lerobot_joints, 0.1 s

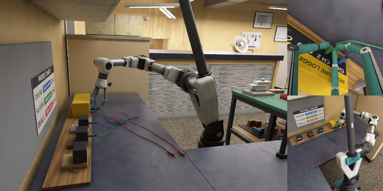R joints 131 54 -105 90 -83 77 111, 715 -242 782, 24 8 -97, -24 97 2, 11, tips 0 -22 197, 6 3 199, -7 3 200. Torso joints 104. Base. Camera 624 1034 1223, -17 -95 -26, -99 16 3
{"j1.pos": 130.9, "j2.pos": 53.8, "j3.pos": -105.0, "j4.pos": 90.3, "j5.pos": -83.2, "j6.pos": 76.8, "j7.pos": 111.5, "grip.pos": 6, "thumb_x.pos": 0.0, "thumb_y.pos": -22.2, "thumb_z.pos": 197.3, "index_x.pos": 5.7, "index_y.pos": 3.1, "index_z.pos": 199.3, "middle_x.pos": -6.5, "middle_y.pos": 3.2, "middle_z.pos": 199.6, "t1.pos": 103.9, "forward.pos": 0.0, "left.pos": 0.0, "turn_left.pos": 0.0}

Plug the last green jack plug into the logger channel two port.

{"j1.pos": 130.9, "j2.pos": 53.8, "j3.pos": -105.0, "j4.pos": 90.3, "j5.pos": -83.2, "j6.pos": 76.8, "j7.pos": 111.4, "grip.pos": 9, "thumb_x.pos": 0.0, "thumb_y.pos": -28.2, "thumb_z.pos": 197.3, "index_x.pos": 7.6, "index_y.pos": 4.0, "index_z.pos": 199.7, "middle_x.pos": -7.8, "middle_y.pos": 4.7, "middle_z.pos": 199.8, "t1.pos": 103.9, "forward.pos": 0.0, "left.pos": 0.0, "turn_left.pos": 0.0}
